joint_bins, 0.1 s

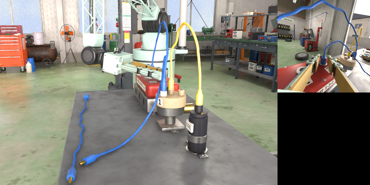R joints 40 57 119 89 80 3, 739 -162 142, 64 75 -17, 76 -64 0, 35. Torso joints 146. Camera 1737 -433 331, -95 18 -25, 19 98 -1

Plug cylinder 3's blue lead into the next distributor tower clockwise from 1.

129 128 128 127 128 128 52 128
